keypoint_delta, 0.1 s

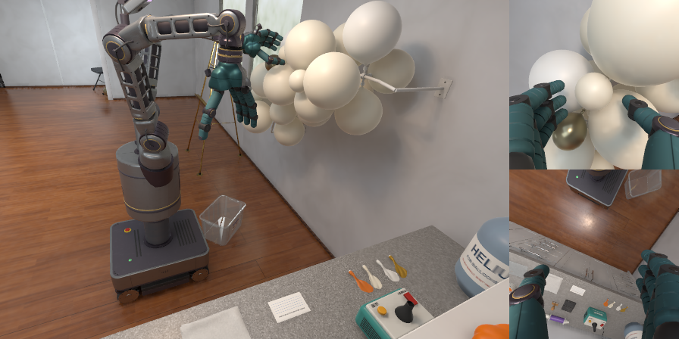R -71 393 985, 0 100 0, 64 1 77, 202, tips 0 -119 232, 37 116 235, 0 116 235, -37 116 235. L 156 204 1710, 92 20 33, 18 52 -84, 129, tips 0 80 232, 37 -77 235, 0 -77 235, -37 -77 235. Camera 1774, 4 51 86, 100 -9 0

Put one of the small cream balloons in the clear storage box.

R500500500499500500500500500t500500500i500500500m500500500r500500500 L519504507501500495499496502t500501500i500500500m500500500r500500500
